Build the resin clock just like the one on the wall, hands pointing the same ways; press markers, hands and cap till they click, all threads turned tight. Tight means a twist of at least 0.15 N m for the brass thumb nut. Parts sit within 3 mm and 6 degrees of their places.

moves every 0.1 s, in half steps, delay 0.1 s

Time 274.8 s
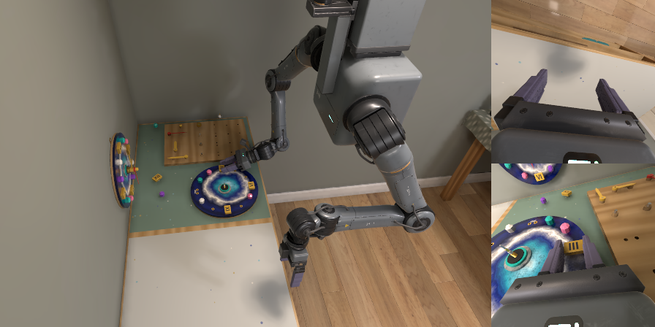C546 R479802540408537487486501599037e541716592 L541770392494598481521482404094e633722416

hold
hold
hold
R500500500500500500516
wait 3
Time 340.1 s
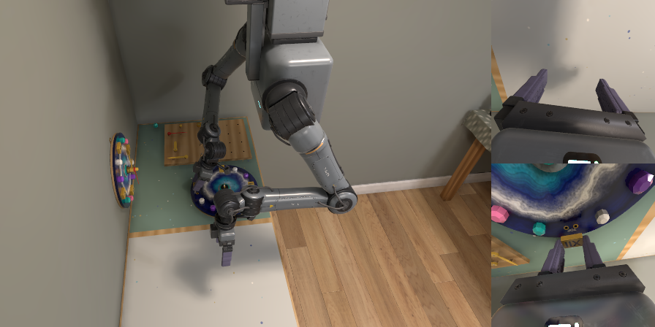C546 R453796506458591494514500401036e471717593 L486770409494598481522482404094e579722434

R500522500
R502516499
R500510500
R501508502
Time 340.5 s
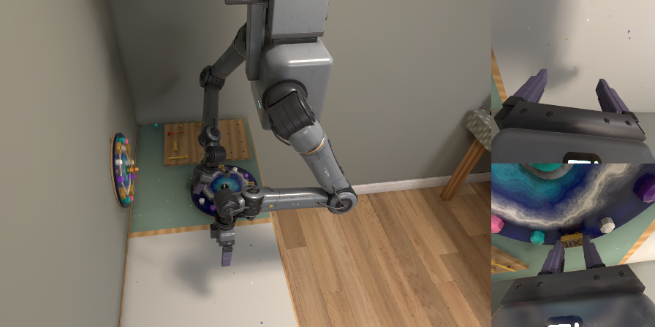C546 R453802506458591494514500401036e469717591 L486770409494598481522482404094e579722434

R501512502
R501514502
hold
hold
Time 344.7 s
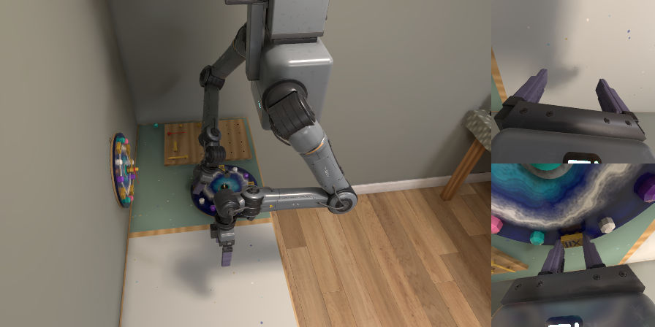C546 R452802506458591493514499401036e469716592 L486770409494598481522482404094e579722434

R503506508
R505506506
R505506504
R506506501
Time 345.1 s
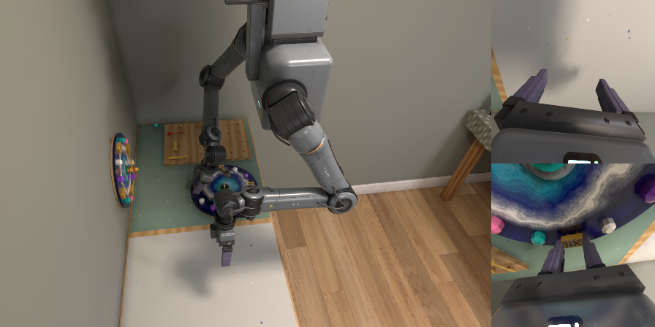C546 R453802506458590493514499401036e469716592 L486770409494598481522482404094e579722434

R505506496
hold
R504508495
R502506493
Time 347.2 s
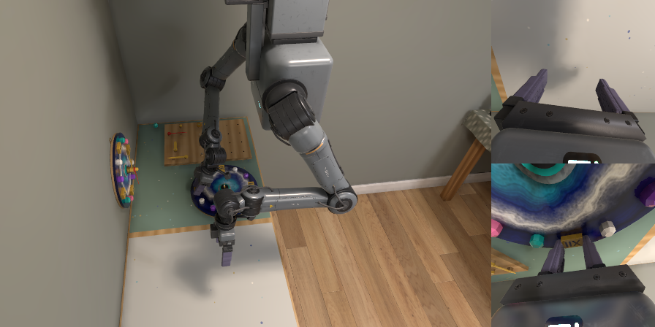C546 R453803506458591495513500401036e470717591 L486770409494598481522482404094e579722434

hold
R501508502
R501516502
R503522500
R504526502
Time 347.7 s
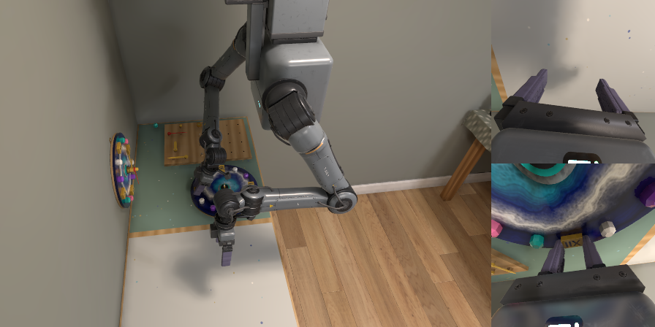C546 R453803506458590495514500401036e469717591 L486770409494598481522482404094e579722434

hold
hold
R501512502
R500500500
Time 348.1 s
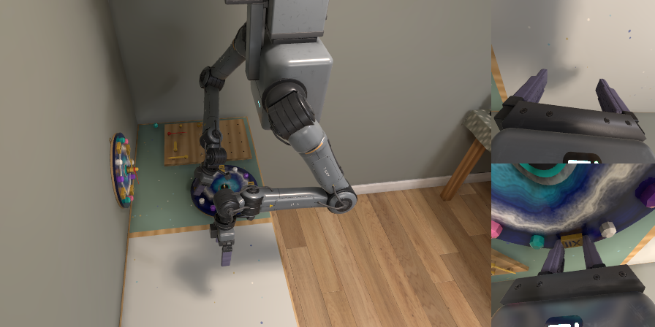C546 R453803506457590495513500401036e469717590 L486770409494598481522482404094e579722434

R500498500
hold
hold
hold
R500498500500500500516
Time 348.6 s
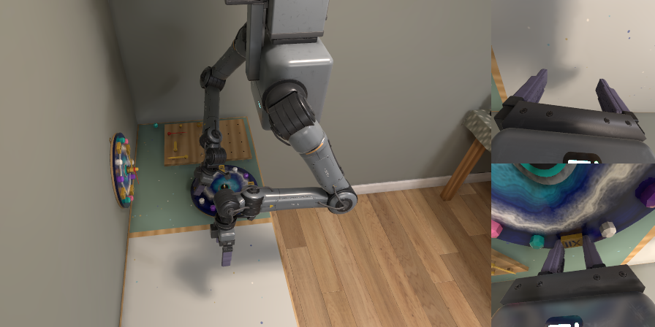C546 R453803506458591495513500401036e470717591 L486770409494598481522482404094e579723434

hold
hold
hold
hold
hold
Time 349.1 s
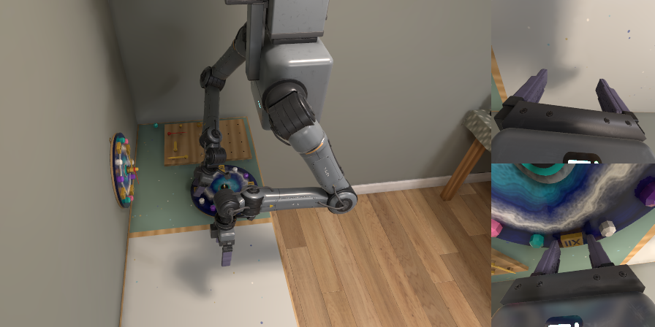C546 R453803506458591495513500401052e470717591 L486770409494598481522482404094e579722434

hold
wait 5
R500486500
R496470505500502500484
R481458532500510497500
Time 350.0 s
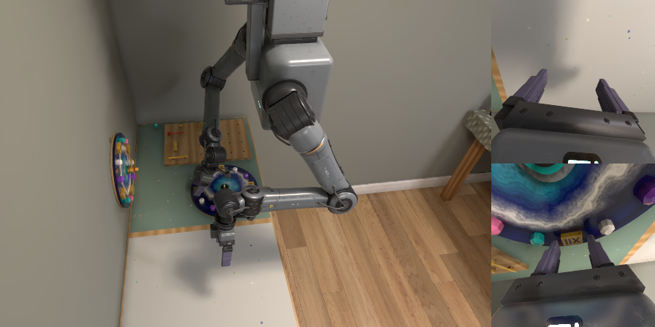C546 R453801506458591495513500401052e470717592 L486770409494598481522482404094e579722434

R462454563500522497500
R449468593500530497500e559502563
R442486603499534496500e561500555
R437494607499536496500
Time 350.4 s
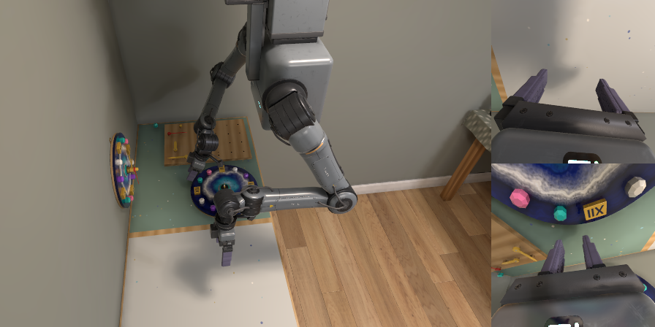C546 R443793524461592503492500400036e484718605 L486770409494598481522482404094e579722434

R437496607499536496500
R439496608499536496500
R437496607500536497500e538508507
R437496607502536499500e520504503
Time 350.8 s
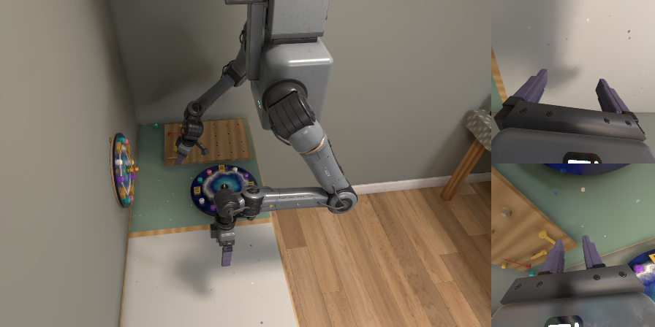C546 R431792545466593511469500405036e495720609 L486770409494598481522482404094e579722434

R436496608500536500500e512504499
R440498607500536500500
R439500605503536500500
R438500604504536502500
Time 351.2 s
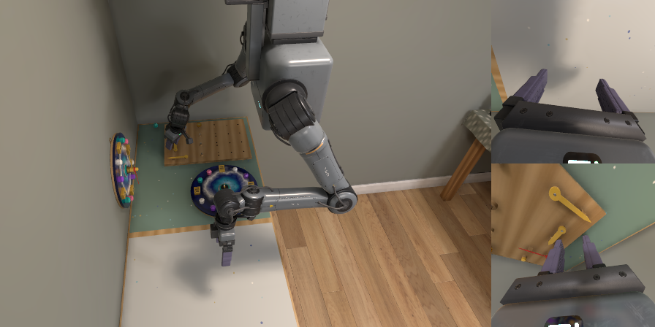C546 R418792568471593520445500417036e498721609 L486770409494598481522482404094e579722434

R439500605502536503500e474490502
R440500607502536503500e466486505
R439500608505536504500e461484504
R440502607505536504500e457482502
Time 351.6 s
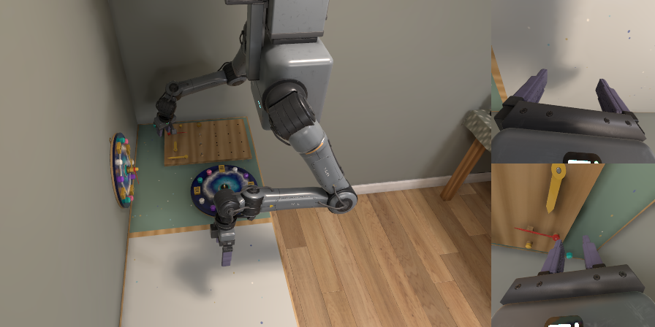C546 R404792592476593529424501435036e493720609 L486770409494598481522482404094e579722434

R442506603504536505500e453480500
R445514596504532505500e450478500
R453522585504524502500e449478495
R470524557503514500500e464482495
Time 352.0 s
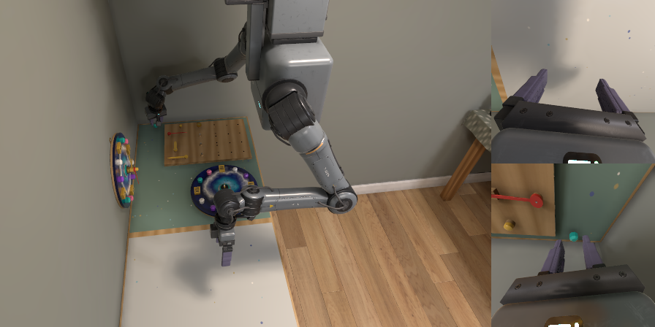C546 R392795614483591537410500457036e483716609 L486770409494598481522482404094e579722434

R486522528501506502500
R496516508
hold
hold
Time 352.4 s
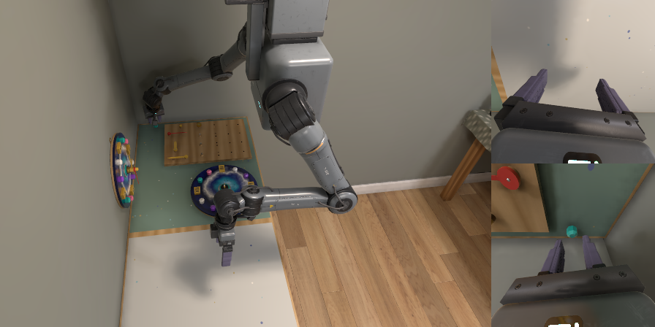C546 R389799620484591539408500461036e477713608 L486770409494598481522482404094e579722434

hold
hold
R496518508492500496500
R492536513485498494500
R493536510489498496500
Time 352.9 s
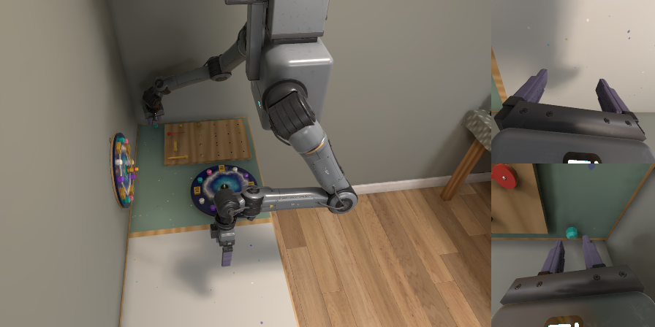C546 R388802621486593535408501461036e476713607 L486770409494598481522482404094e579722434

R498528507
R499516506
hold
R500500500
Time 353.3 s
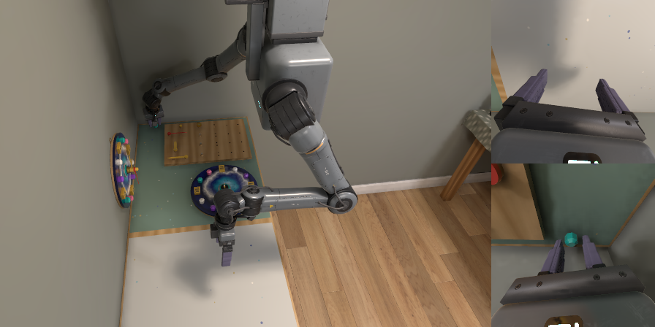C546 R388806623487594532408500460036e472712604 L486770409494598481522482404094e579722434

R502500499500500500463
hold
hold
hold
hold
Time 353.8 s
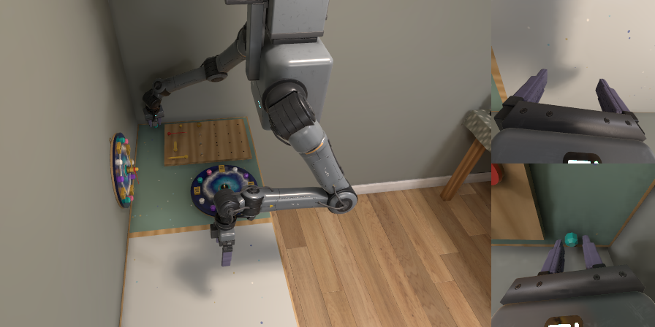C546 R388806622486594532408500460036e472712604 L486770409494598481522482404094e579722434

hold
hold
hold
R500484500
R502466496
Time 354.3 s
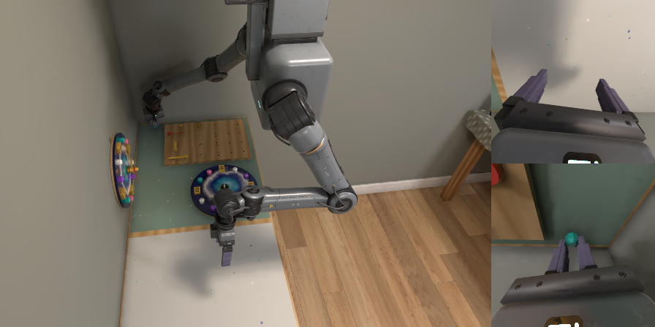C546 R388806622486594532408500460021e472712604 L486770409494598481522482404094e579722434

R514444482498504501500
R531432462497506500500
R556448438499510498500e553532498
R572470416499512498500
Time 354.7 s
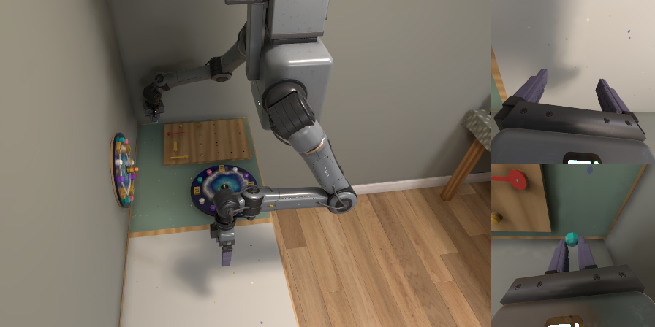C546 R391795618487594531407499462021e479715607 L486770409494598481522482404094e579722434

R581484407500514500500
R582490406502514499500
R582492406500514497500
R581492405499514498500
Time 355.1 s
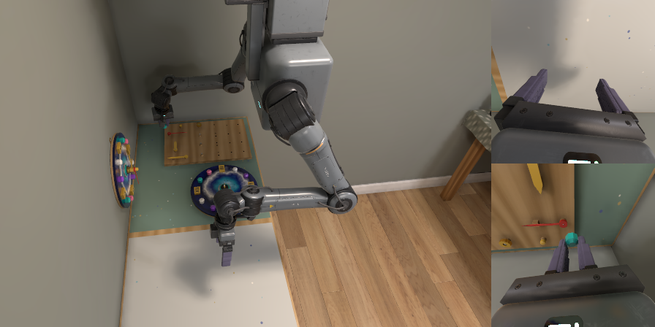C546 R408790599489594533404499471021e493725599 L486770409494598481522482404094e579722434

R581492405499514498500
R582492406499514498500
R581494405499516498500e562518439
R581494405500514500500e560510460
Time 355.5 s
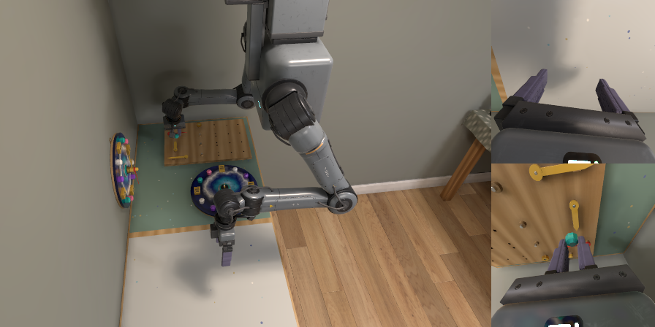C546 R425788579493594533402500481021e509734583 L486770409494598481522482404094e579722434

R579494406500514500500e558502484
R582496409499514498500e550498503
R581498407499514498500e535496516
R579498406500512500500e520494523
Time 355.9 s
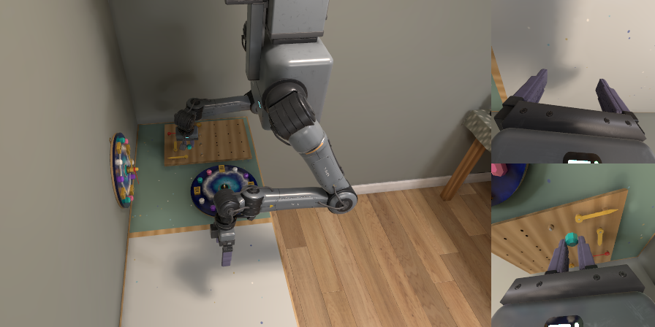C546 R443787558497594533400500492021e521734578 L486770409494598481522482404094e579722434

R579498406500512500500e504496522
R581500407500514500500e490496520
R581500407500514500500e477498512
R581500407499514498500e469502498
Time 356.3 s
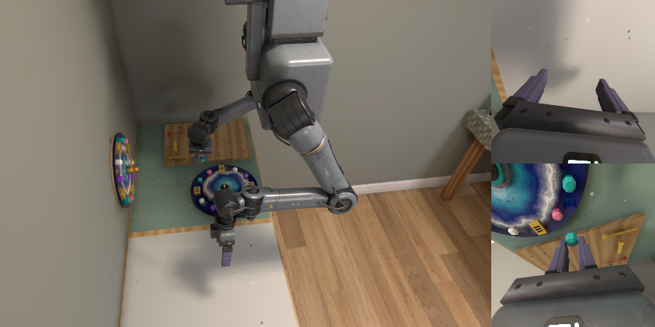C546 R461786538500594534400500502021e523734583 L486770409494598481522482404094e579722434

R581502407499514498500e464506485
R579504406500514500500e457506472
R579504406500514500500e460508457
R579502406499514498500e473508443
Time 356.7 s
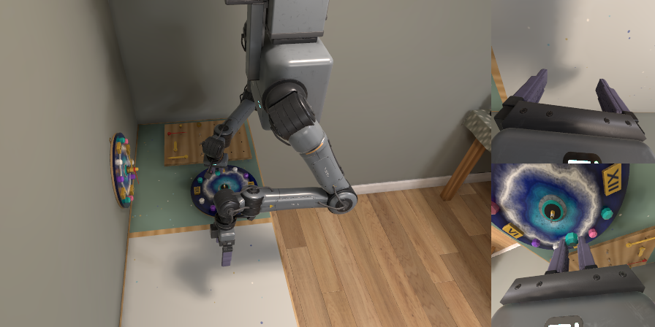C546 R479786517504594534401500513021e514734581 L486770409494598481522482404094e579722433

R581504407499512498500e494508432
R576510411500512500500e498504427
R564524425500512500500e495502434
R545536444500508500500e499500448
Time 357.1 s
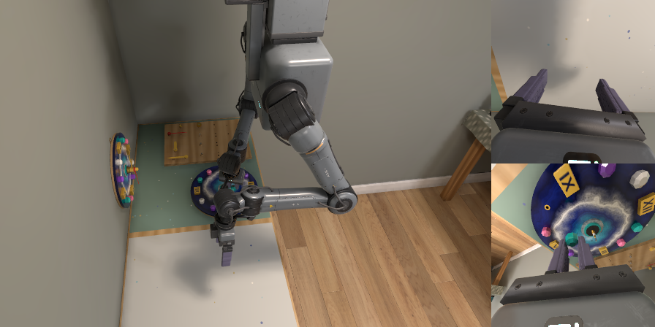C546 R496788497508594534403500522021e511736567 L486770409494598480522482404094e579722433

R526536471499504498500e504500469
R510528490e502500489
R498516501
hold
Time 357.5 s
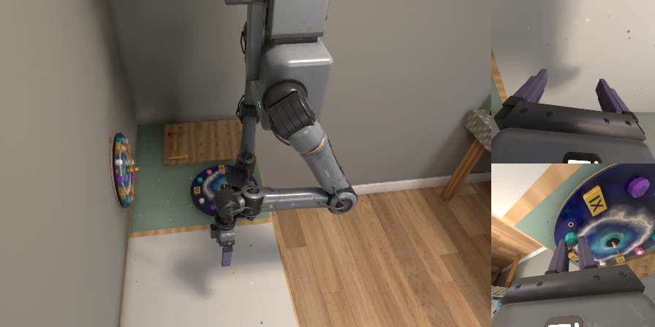C546 R503795489509594533404500527021e511736559 L486770409494598481522482404094e579722434

hold
hold
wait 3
R502514499502502499500
R503526498
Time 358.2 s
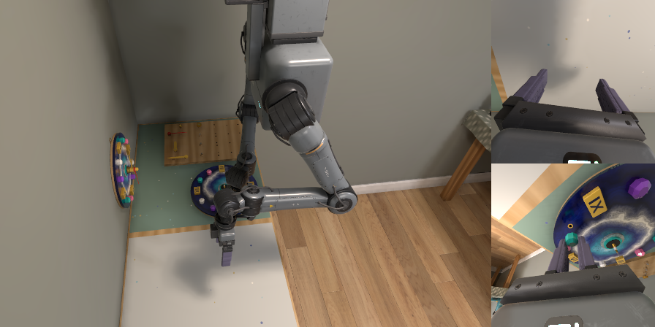C546 R503796489509594533404500526021e511736560 L486770409494598481522482404094e579722434

R503528498500502500500e497498490
R502524499
R500516500
R500510500
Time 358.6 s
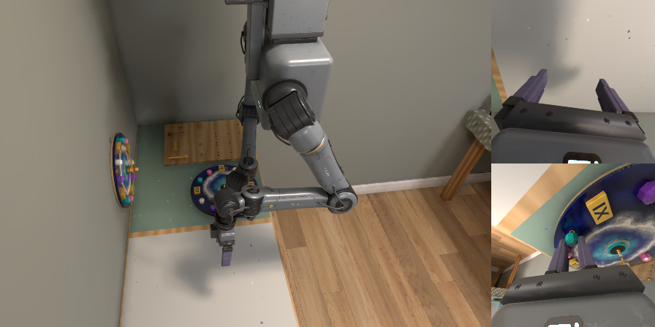C546 R503801489510594533404500528021e511735558 L486770409494598481522482404094e579722434

R498510501
R500514503
Re495500496
hold
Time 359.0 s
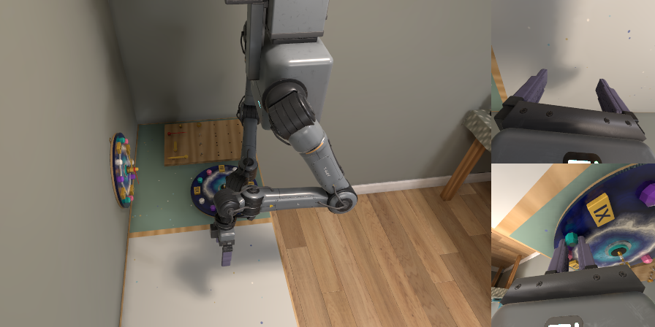C546 R503802489510594534404501528021e511735557 L486770409494598481522482404094e579722434

hold
hold
R497506502
R497500502
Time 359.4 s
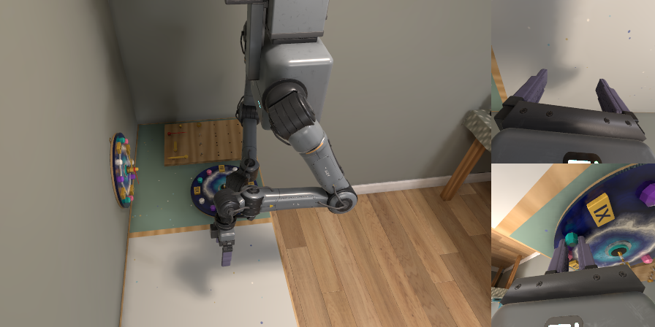C546 R503802489510594533404501528021e510735557 L486770409494598481522482404094e579722434

R497498502
hold
R500502500
R500506500
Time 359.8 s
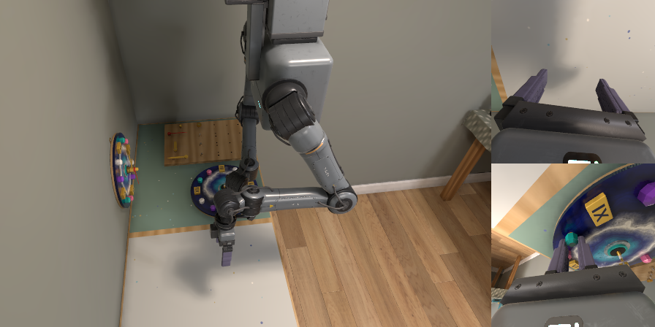C546 R503802489510594533404500528021e510735557 L486770409494598481522482404094e579722434

R500508500
R501512502
hold
hold
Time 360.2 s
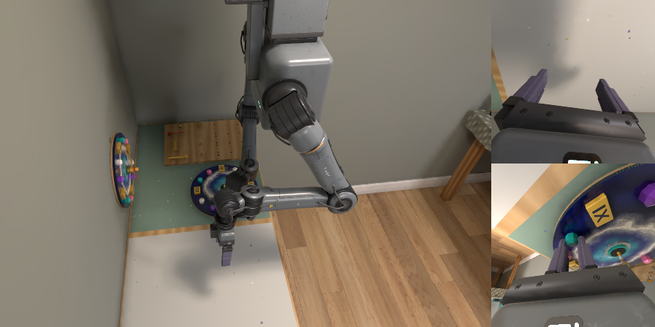C546 R503802489510594533404500528021e510735557 L486770409494598481522482404094e579722434

R498506501
hold
R498504501
R500510503
R500518503
R501522504
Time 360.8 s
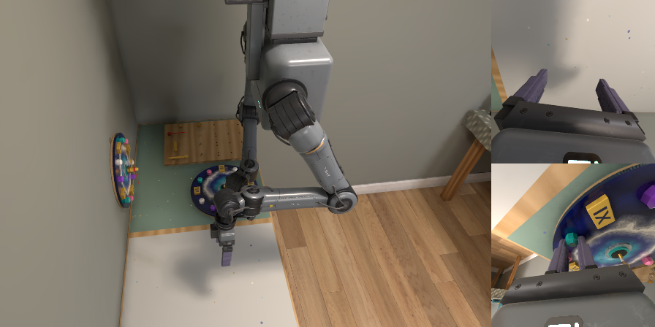C546 R503803489510594533404500528021e511735557 L486770409494598481522482404094e579722434

R499524506
R499526506
R499522506
R498510504e495502496
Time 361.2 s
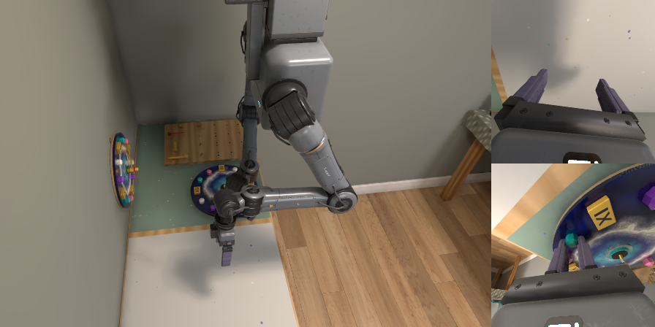C546 R503804489510594533404500528021e511735556 L486770409494598481522482404094e579722434

R500498503
R500496503
hold
hold
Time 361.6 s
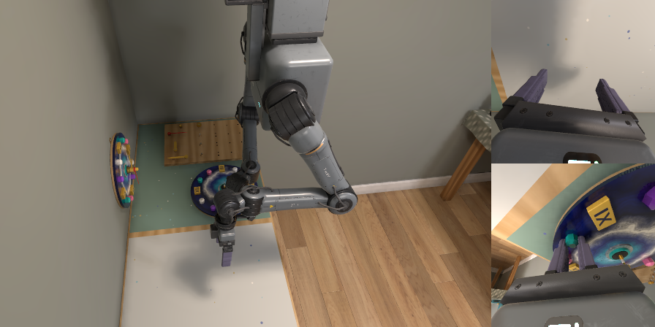C546 R503804489510594533404500528021e510736556 L486770409494598481522482404094e579723434

R498500501
hold
hold
hold
R500500500
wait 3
R500500500500500500516
hold
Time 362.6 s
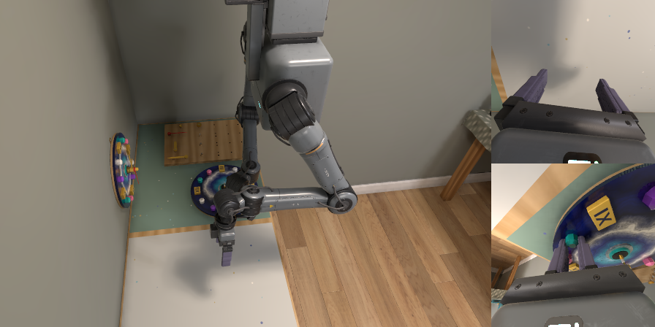C546 R503804489510594533404500528021e510735556 L486770409494598481522482404094e579723434

hold
hold
hold
hold
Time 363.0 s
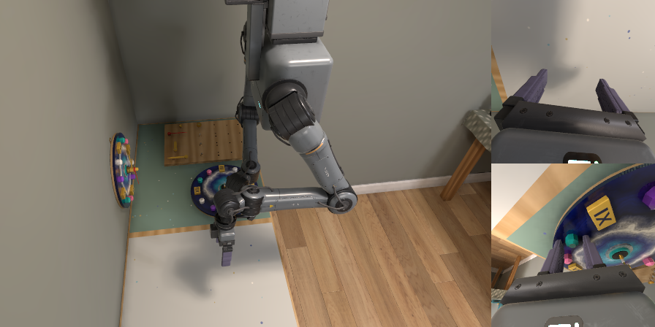C546 R503804489510594533404500528037e510735556 L486770409494598481522482404094e579723434

R498484501
R497464502
R490444517
R482434539498502501504
